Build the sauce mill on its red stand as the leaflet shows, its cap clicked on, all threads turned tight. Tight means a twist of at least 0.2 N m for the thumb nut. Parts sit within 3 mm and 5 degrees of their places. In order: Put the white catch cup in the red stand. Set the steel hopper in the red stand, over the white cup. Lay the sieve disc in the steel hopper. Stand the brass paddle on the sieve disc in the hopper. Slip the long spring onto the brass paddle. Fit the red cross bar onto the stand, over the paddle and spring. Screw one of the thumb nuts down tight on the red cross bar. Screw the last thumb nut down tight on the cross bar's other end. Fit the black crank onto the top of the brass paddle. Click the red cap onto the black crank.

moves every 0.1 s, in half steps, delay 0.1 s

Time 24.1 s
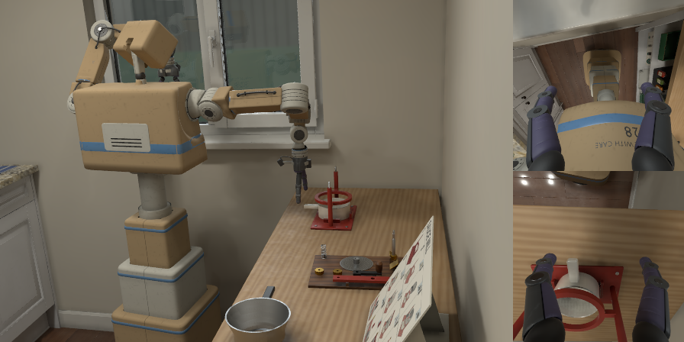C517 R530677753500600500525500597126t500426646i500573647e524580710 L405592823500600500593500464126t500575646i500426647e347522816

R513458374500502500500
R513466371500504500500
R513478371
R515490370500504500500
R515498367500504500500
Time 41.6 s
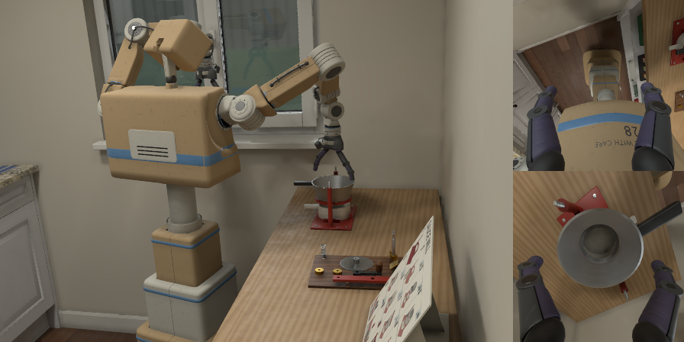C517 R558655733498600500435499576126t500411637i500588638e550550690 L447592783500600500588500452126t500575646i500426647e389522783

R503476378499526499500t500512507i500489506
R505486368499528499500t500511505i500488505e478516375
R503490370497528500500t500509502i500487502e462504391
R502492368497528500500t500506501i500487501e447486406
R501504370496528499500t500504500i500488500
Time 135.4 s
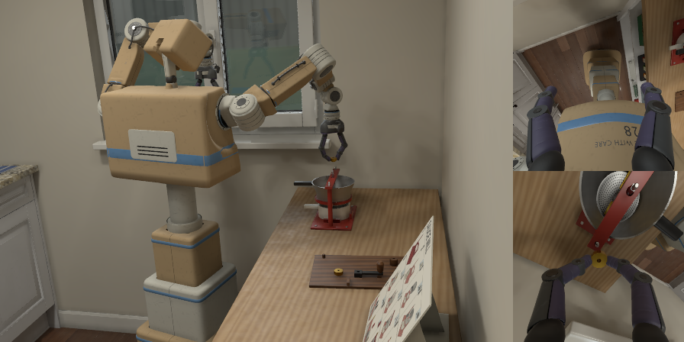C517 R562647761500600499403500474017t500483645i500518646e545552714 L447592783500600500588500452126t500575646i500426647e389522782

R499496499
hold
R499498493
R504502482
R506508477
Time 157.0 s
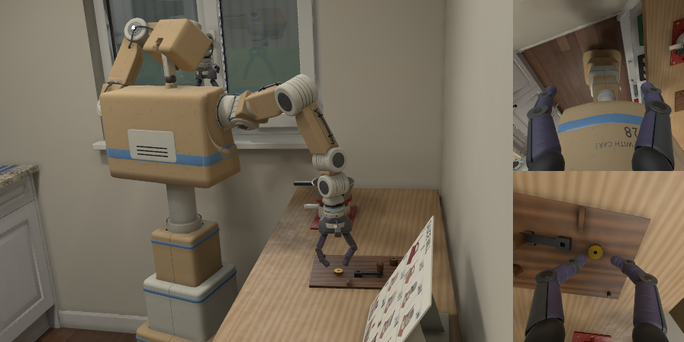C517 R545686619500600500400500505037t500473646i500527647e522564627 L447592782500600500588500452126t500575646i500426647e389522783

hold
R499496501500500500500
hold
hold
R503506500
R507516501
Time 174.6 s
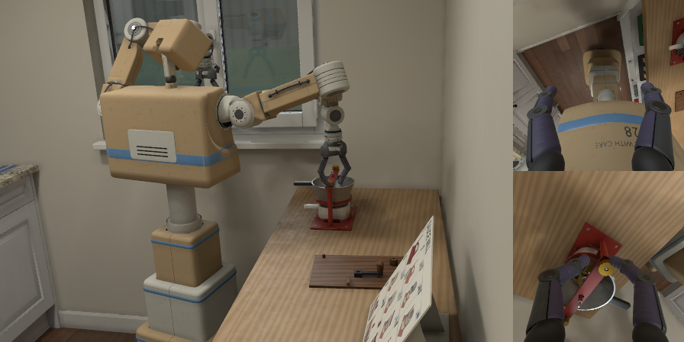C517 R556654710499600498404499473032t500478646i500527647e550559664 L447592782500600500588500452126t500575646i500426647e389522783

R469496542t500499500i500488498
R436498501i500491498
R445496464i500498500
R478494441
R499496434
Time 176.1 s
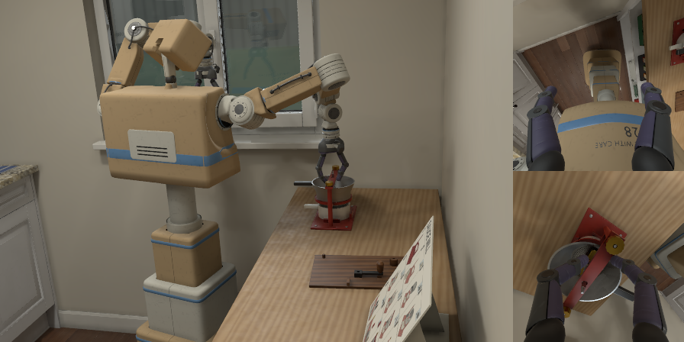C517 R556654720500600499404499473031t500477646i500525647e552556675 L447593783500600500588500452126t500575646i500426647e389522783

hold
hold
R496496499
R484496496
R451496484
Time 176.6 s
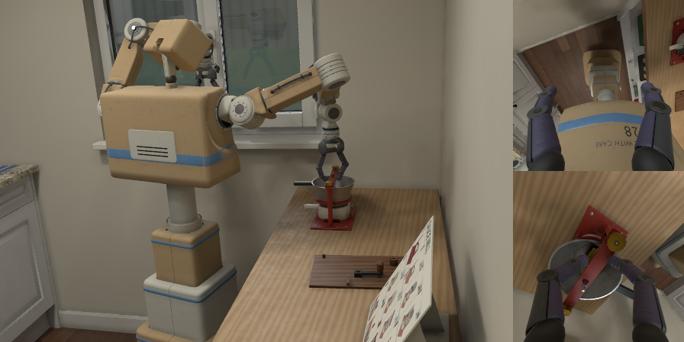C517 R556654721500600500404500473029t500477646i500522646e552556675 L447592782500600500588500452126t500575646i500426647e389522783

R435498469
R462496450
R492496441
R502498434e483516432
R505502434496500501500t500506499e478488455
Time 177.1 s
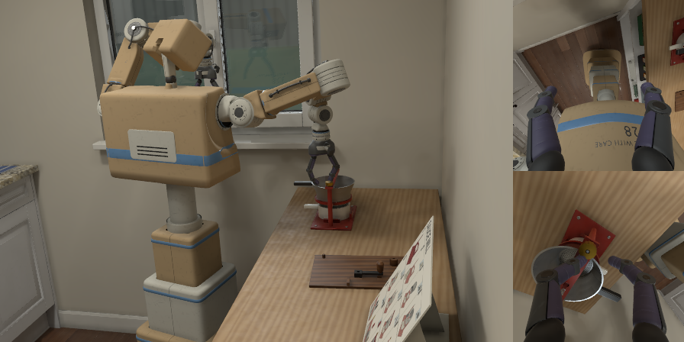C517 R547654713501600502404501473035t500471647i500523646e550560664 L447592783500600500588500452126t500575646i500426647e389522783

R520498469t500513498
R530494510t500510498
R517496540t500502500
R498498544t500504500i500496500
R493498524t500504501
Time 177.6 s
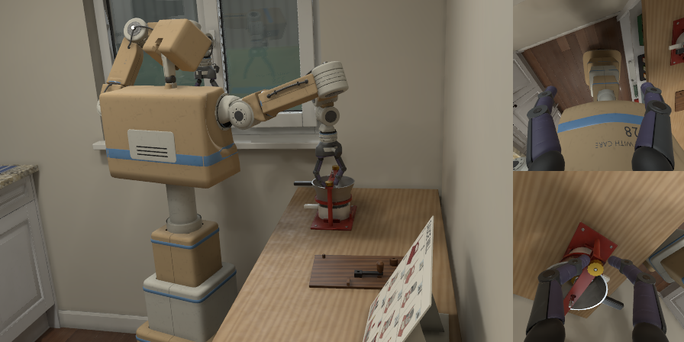C517 R552654708500600500404500473027t500479645i500523646e550560662 L446592782500600500588500452126t500575646i500426647e389522783

hold
Rt500499500i500496500
Rt500499499i500496500
Ri500496500
Rt500509497i500493497
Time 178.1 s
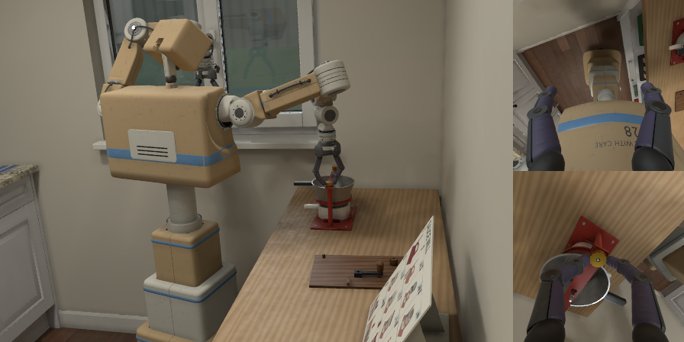C517 R551654712500600500404500473022t500479646i500518646e551559665 L447592782500600500588500452126t500575646i500426647e389522783

Rt500518494i500481492
Rt500524490i500470485
Rt500523490i500469484
hold
hold
hold
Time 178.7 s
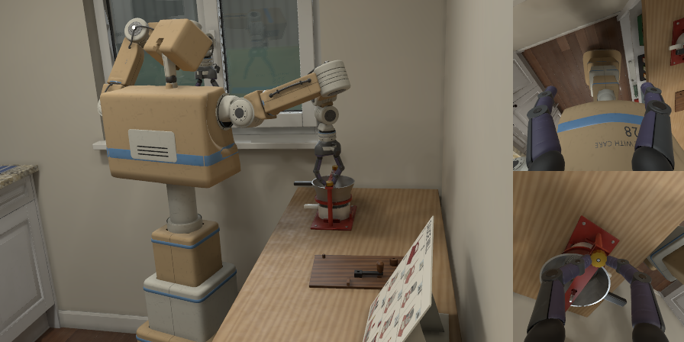C517 R552654712500600500404500473017t500483646i500517646e551559665 L447592782500600500588500452126t500575646i500426647e389522783

R496496499500528500500
R496496499500556500500
R496496499500568500500
R496496499500568500500
R496496499500570500500
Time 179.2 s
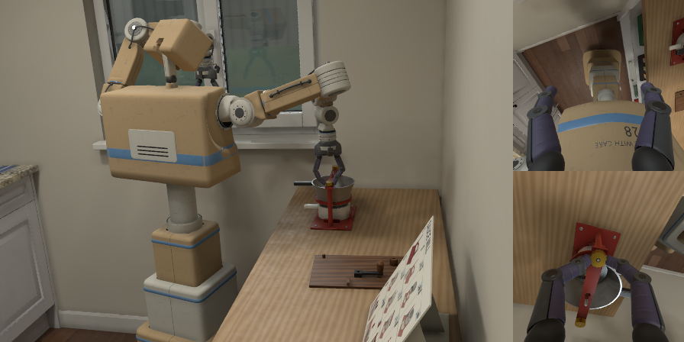C517 R552654712500600500401500510018t500482646i500517646e551560665 L447592782500600500588500452126t500575646i500426647e389522783

R494496500500568500500
R494496500500550500500
R496496499500500500500
hold
hold
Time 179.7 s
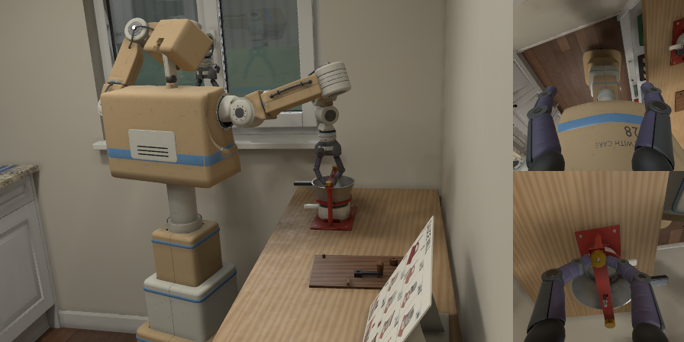C517 R552654712500600500408500540018t500482646i500517646e551560665 L447592782500600500588500452126t500575646i500426647e388522783

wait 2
Rt500522490i500471485
Rt500511496i500485494
Rt500499500i500500501
Rt500498500i500502500
Rt500496500i500504500
Rt500495500i500506500
Rt500495500i500506500
Rt500497500i500504500
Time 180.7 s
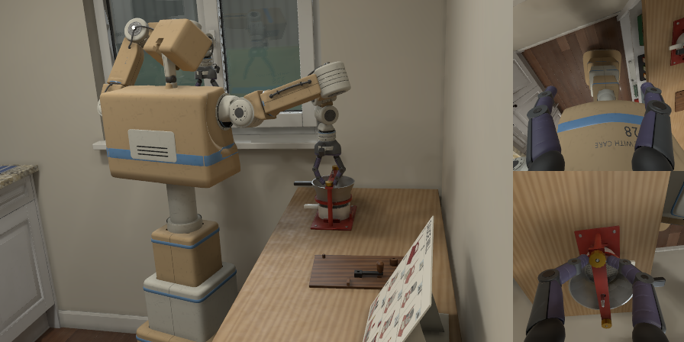C517 R552654712500600500408500539029t500476646i500521646e551560665 L447592782500600500588500452126t500575646i500426647e389522783

Rt500499500
R497486497t500501500
R497468494500498500500t500501500i500501500
R500464472500486500500e479476473
R503474438500468500500e463472446
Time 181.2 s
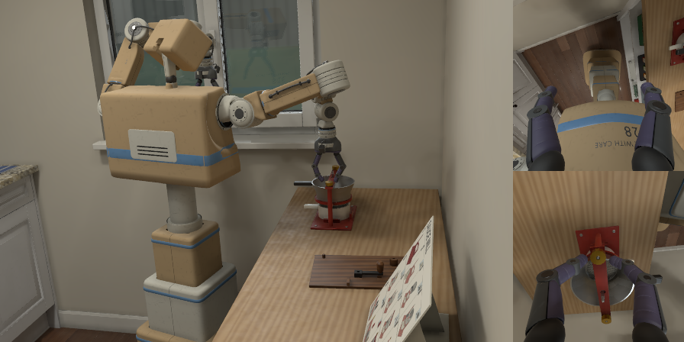C517 R552651712500600500407500538033t500475646i500525646e550559664 L447592783500600500588500452126t500575646i500426647e389522783

R506498410500454500500t500499500e454474431
R506522390500444500500
R508538383499440499500
R506546381499438499500
R506548381499438499500
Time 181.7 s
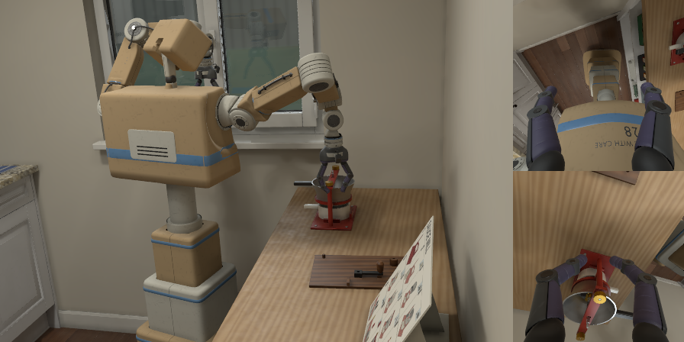C517 R554655686500600501400500493034t500474646i500525646e537552647 L447592782500600500588500452126t500575646i500426647e389522783

R506550378499436499500
R505548380499438499500
R506548381497438500500
R506548378499436499500
R506548381499438499500
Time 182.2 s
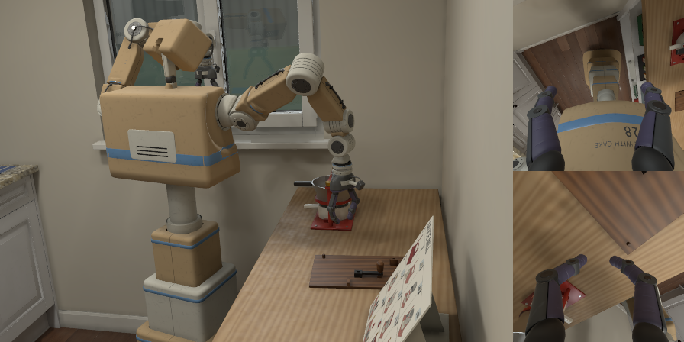C517 R557669655500600500420500440034t500474646i500525646e529552639 L447592782500600500588500452126t500575646i500426647e389522783

R506548384499438499500
R506548381499436499500
R505544391499442499500
R503536407499450499500
R503530426499460499500
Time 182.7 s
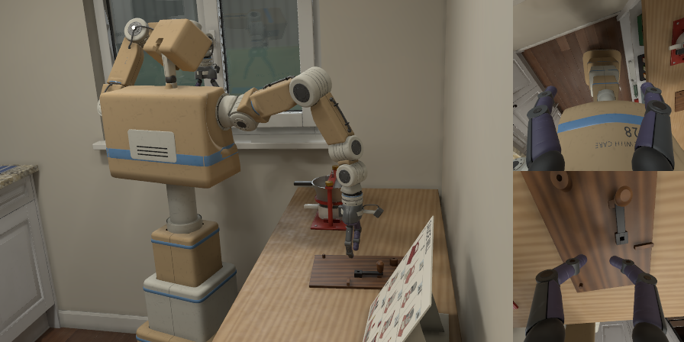C517 R559682625500600501463501407034t500474646i500525646e532560637 L447592782500600500588500452126t500575646i500426647e389522783

R502524448499472499500
R499516470499484499500
hold
R497498497
hold
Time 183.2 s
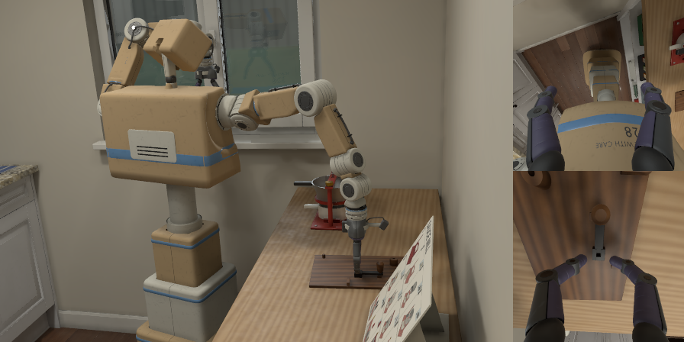C517 R560687615500600500480500402034t500474646i500525646e535568636 L447592782500600500588500452126t500575646i500426647e389522783

hold
R497504500
R497514500
R497520500500502500500
R499520501
R497514500
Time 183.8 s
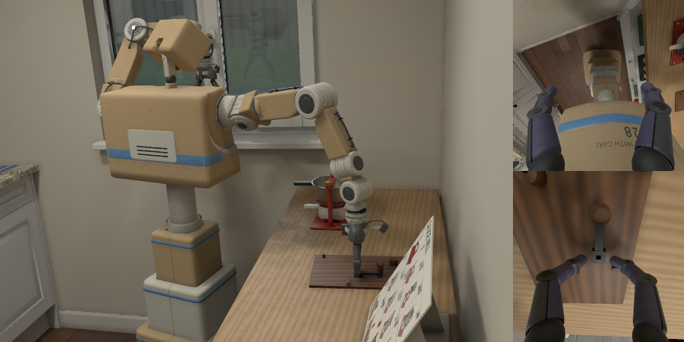C517 R560690615500600500480500402034t500474646i500525646e536570636 L447592782500600500588500452126t500575646i500426647e389522783

hold
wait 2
Rt500502500i500499500
Rt500505500i500496500
hold
Rt500506499i500496500
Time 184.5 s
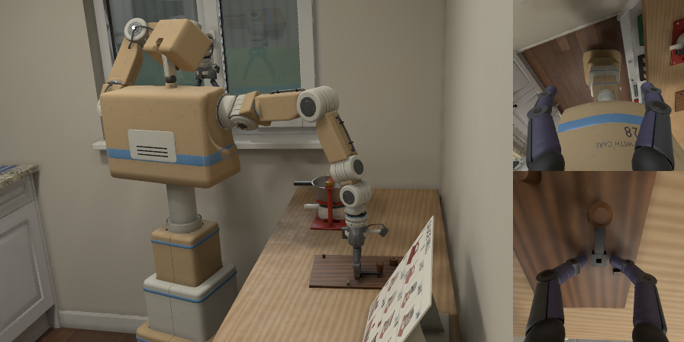C517 R560692616500600500479500402032t500475646i500524646e537572637 L447592782500600500588500452126t500575646i500426647e389522783

Rt500506499i500496500
Rt500505500i500496500
Rt500504500i500496500
Rt500504500i500495500
Rt500505498i500492497
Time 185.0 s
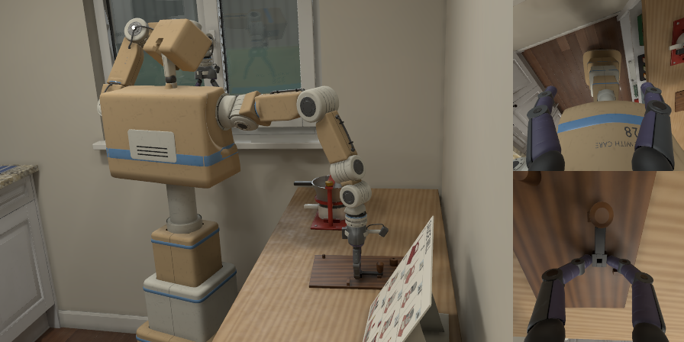C517 R559692615500600500479500402020t500483646i500520647e537572637 L447592782500600500588500452126t500575646i500426647e389522783

Rt500515494i500477490
Rt500524487i500464480
R497486500t500526486i500462478
R497466503500502500500
R497452523500510500500
R496450552500520500500e482452499
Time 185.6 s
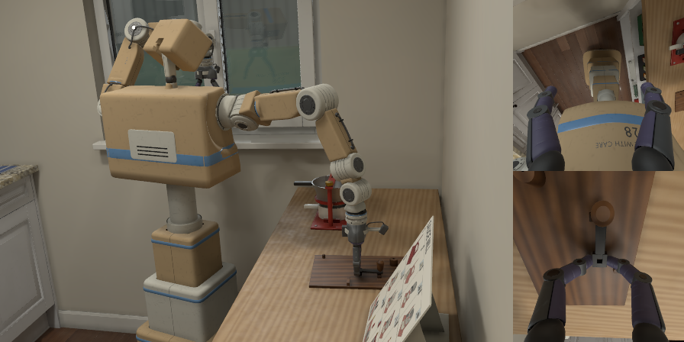C517 R560690616500600500479500402015t500486645i500517646e536569637 L447592782500600500588500452126t500575646i500426647e389522783

R494448582500530500500
R493446603501538501500
R492446615501542501500
R492446617501544501500
R492446617500544500500
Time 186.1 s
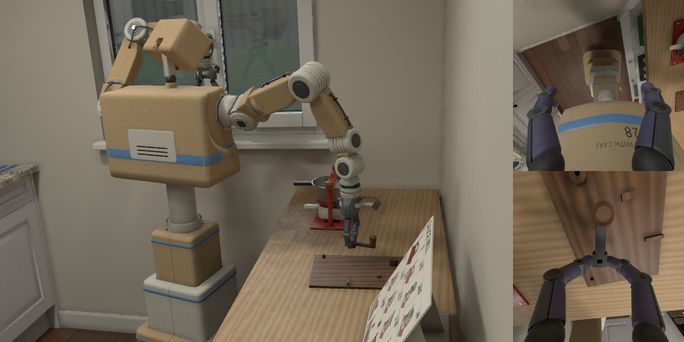C517 R559677634500600500456500410015t500486645i500517646e531556638 L447592782500600500588500452126t500575646i500426647e389522783

R491446619501544499500
R492446617503544500500
R492446617501544501500
R492448617501544501500
R494448619501546501500
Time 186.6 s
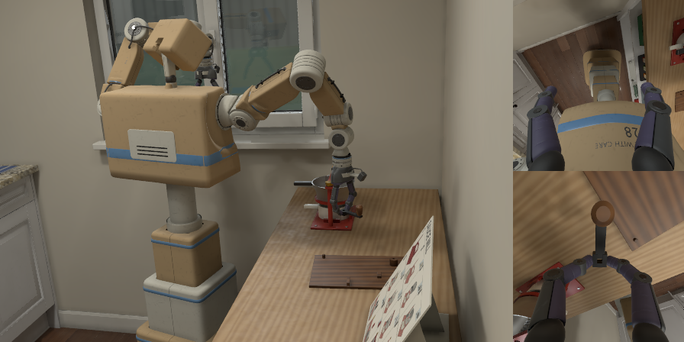C517 R557662669500600500422500437015t500486645i500517646e532550643 L447592782500600500588500452126t500575646i500426647e389522783

R492446617501544501500
R492444620501546499500
R492452617501544499500
R494464613503542500500
R494472610503542500500e543508586
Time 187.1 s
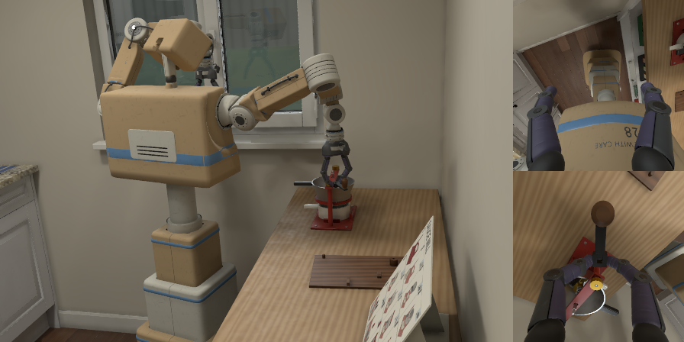C517 R556650699501600499404500473015t500486645i500517646e543554654 L447592782500600500588500452126t500575646i500426647e389522783

R494480613503542500500e525472608
R491486616503542500500
R491490613503540500500
R491492599503534500500
R494494576503526500500
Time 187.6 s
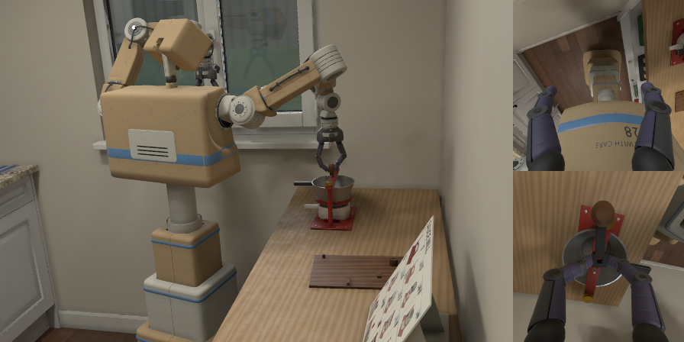C517 R555646728500600499401500511015t500486645i500517646e549549681 L447592783500600500588500452126t500575646i500426647e389522783

R496496555503518500500
R496496530503510500500
hold
R497496500503500500500
hold
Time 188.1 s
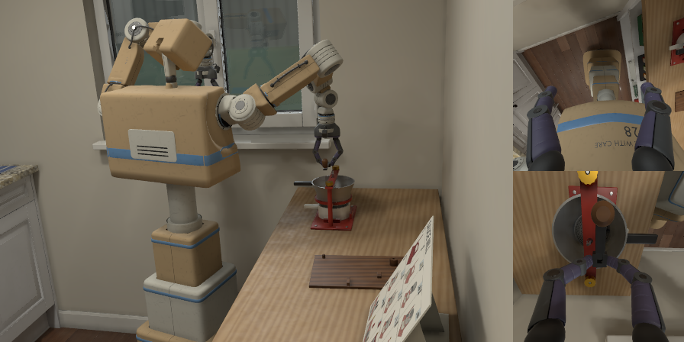C517 R555646741500600499403500526015t500486645i500517646e548547693 L447592782500600500588500452126t500575646i500426647e389522783

R497496500
hold
hold
R497496497
R497494497
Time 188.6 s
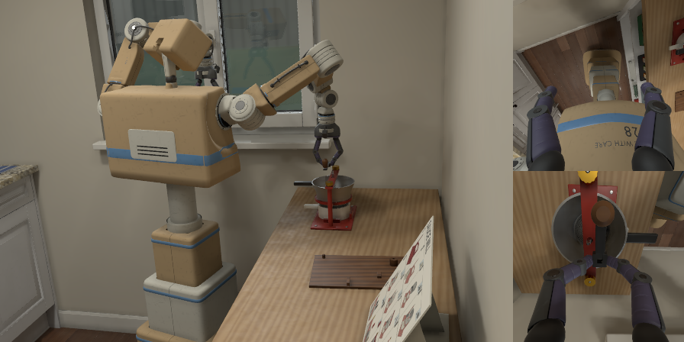C517 R555646741500600500403500525015t500486645i500517646e549547693 L447592783500600500588500452126t500575646i500426647e389522783

hold
R499496499
hold
hold
R504498490497500500500
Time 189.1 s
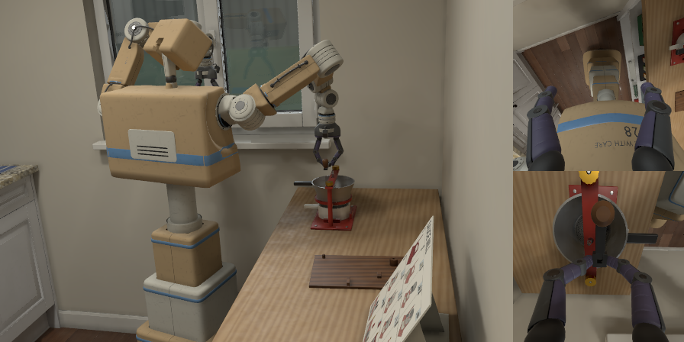C517 R555646740500600500403500525015t500486645i500517646e549547692 L447592782500600500588500452126t500575646i500426647e389522783

R511500480494500500500
R514504477493502501500
R511506480494502500500
R506506486496500499500
R501506493
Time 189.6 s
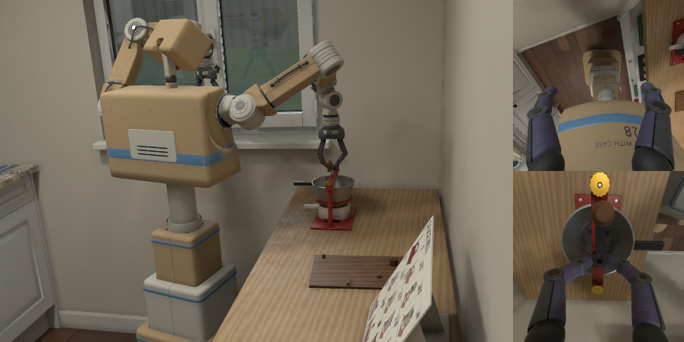C517 R558647736499600496403500526015t500486645i500517646e549548692 L447592782500600500588500452126t500575646i500426647e389522783

R499508496
R497510497
R493508496504500493500
R490506496509500486500
R492504497507500487500
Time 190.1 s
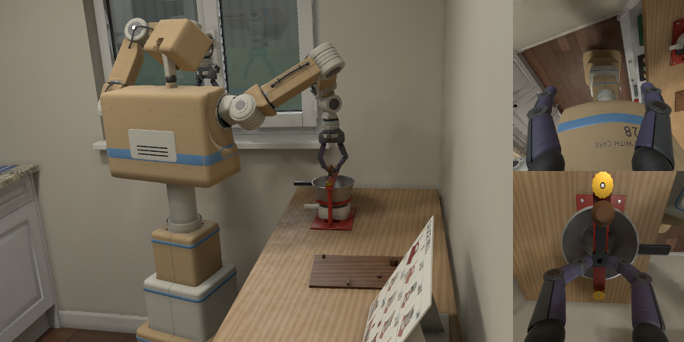C517 R558650735503600497403503526015t500486645i500517646e550549692 L447592783500600500588500452126t500575646i500426647e389522783

R496504499
R499502501
R503500503
R504498501
R503498500
